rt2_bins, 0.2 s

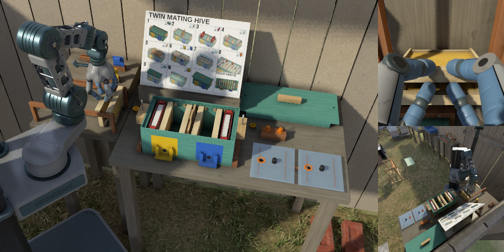R 389 174 125, 0 1 -100, 100 -8 0, 28, tips 0 -23 158, 23 0 158, 0 24 158, -24 0 158. Base. Camera -160 -1023 1223, 45 54 -70, 78 -62 2

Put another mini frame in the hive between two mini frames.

0 128 127 129 128 128 128 243 128 135 126 118 128 125 128 118 125 133 128 125 128 128 128
